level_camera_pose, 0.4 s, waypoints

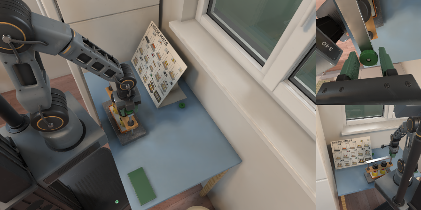R -98 708 489, -1 100 0, 93 0 36, 44. Base. Camera 965, 2 81 59, 100 -3 0
R475677372499600500593500536044 B500500500

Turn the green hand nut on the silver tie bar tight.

R475677372499600500528500596044
